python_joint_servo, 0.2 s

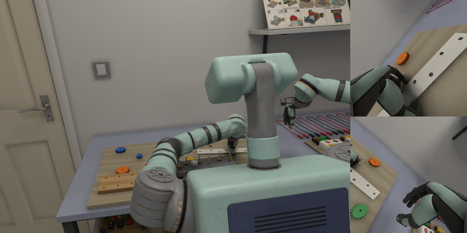R joints 113 102 -75 126 -128 94 -141, 506 -325 990, 0 0 -100, 97 -26 0, 24, tips 13 21 104, 20 58 105, 6 58 105. L joints 98 14 -64 74 70 -98 99, 604 -128 837, 3 -1 -100, -99 17 -4, 29, tips 13 -11 91, 13 -67 91, 5 -37 62. Torso joints 124. Base. Camera -299 228 1382, 93 -11 -36, -14 -99 -6
right.servo_j([1.966, 1.785, -1.316, 2.190, -2.231, 1.636, -2.469])
right.gripper.move(0.024)
right.move_thumb(0.013, 0.021, 0.104)
right.move_index(0.020, 0.058, 0.105)
right.move_middle(0.006, 0.058, 0.105)
left.servo_j([1.703, 0.239, -1.111, 1.296, 1.230, -1.718, 1.727])
left.gripper.move(0.029)
left.move_thumb(0.013, -0.011, 0.091)
left.move_index(0.013, -0.067, 0.091)
left.move_middle(0.005, -0.037, 0.062)
torso.move(0.124)
base.move(0.000, 0.000, 0.000)

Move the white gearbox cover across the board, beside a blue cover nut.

right.servo_j([1.964, 1.783, -1.317, 2.187, -2.231, 1.634, -2.470])
right.move_thumb(0.013, 0.020, 0.104)
left.servo_j([1.698, 0.239, -1.113, 1.292, 1.225, -1.711, 1.723])
left.gripper.move(0.022)
left.move_thumb(0.014, -0.016, 0.091)
left.move_index(0.013, -0.063, 0.092)
left.move_middle(0.005, -0.037, 0.063)
